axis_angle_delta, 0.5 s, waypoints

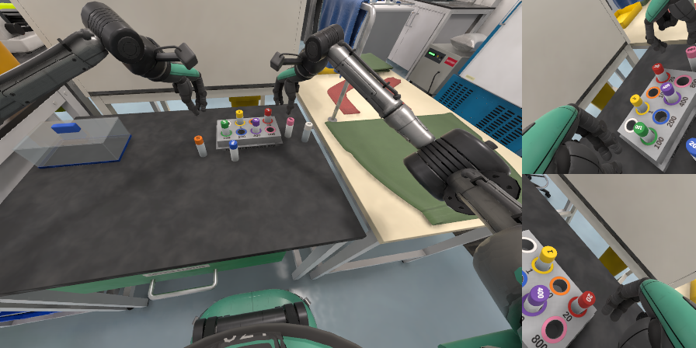R 673 -166 941, 0 -2 -100, 96 29 0, 44, tips 15 18 124, 24 76 125, 7 76 125, -10 40 66, -21 39 59. L 607 95 985, 7 -4 -100, -91 42 -8, 5, tips 15 -36 124, 25 -57 126, 6 -57 126, -10 -41 62, -21 -40 56. Base. Head -8 42. Camera 154 -11 1250, 61 -10 -78, -14 -99 2

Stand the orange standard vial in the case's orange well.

right position: -4.2 -7.9 -1.3; rotation: 0.33 0.26 0.91 3.2; gripper: 4.4; thumb: 0.0 0.0 0.0; index: 0.0 0.0 0.0; middle: 0.0 0.0 0.0; ring: 0.0 0.0 -0.1; little: 0.0 0.0 0.0
left position: -1.1 2.3 -5.5; rotation: 0.50 0.86 -0.13 4.0; gripper: 4.3; thumb: 0.0 1.9 0.0; index: -0.1 -2.0 0.0; middle: 0.0 -1.9 0.0; ring: 0.0 0.1 0.3; little: 0.0 0.1 0.3
base: 0.0 0.0 0.0
